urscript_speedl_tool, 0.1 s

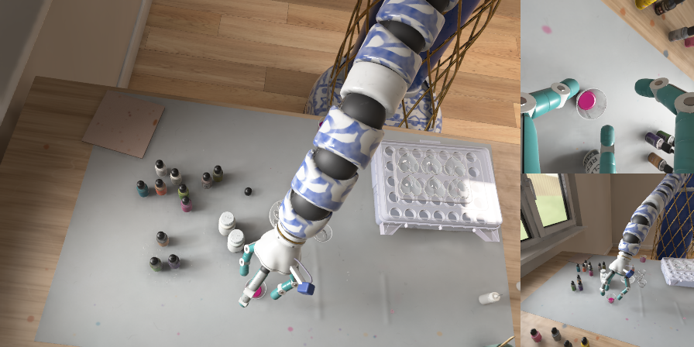R 67 882 151, -33 82 -47, -94 -27 19, 70, tips 0 -43 146, 37 21 146, -37 22 147. Camera 944, 8 91 41, 100 -9 0

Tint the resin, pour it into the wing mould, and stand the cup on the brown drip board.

speedl(in_tool([0.035, 0.026, -0.059, 0.00, 0.00, 0.00]), a=5)
rq_move(129)
set_thumb([0.000, 0.000, 0.000])
set_index([0.000, 0.000, 0.000])
set_middle([0.000, 0.000, 0.000])
